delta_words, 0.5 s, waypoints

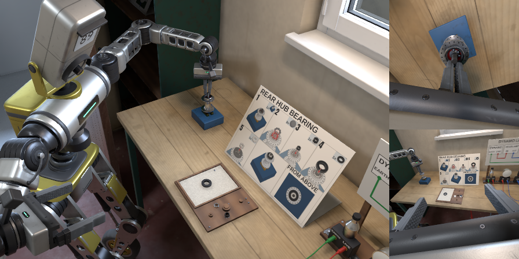R -222 578 452, 69 26 67, 71 -10 -70, 110. L 51 877 1266, 0 100 0, -100 0 8, 5. Base. Camera 1019, 0 65 76, 100 0 0

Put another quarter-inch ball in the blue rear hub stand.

R right 0 L down 1 open 15
